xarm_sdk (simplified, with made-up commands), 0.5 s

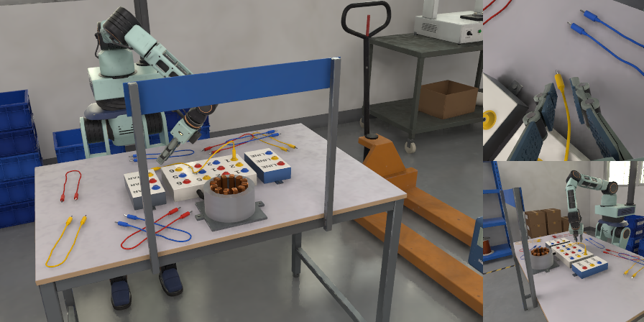R 404 80 859, -42 -49 -76, -76 65 1, 24. Base. Camera 1983 -203 1546, -86 31 -41, 35 94 -3
arm.set_servo_cartesian([403.9, 80.5, 859.4, 178.9, -40.1, -129.5])
arm.set_gripper_position(149)
base.move(0.0, 0.0, 0.0)

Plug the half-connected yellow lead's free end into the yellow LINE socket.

arm.set_servo_cartesian([388.7, 54.7, 832.8, 179.8, -39.7, -124.0])
base.move(-0.1, 0.0, 0.0)
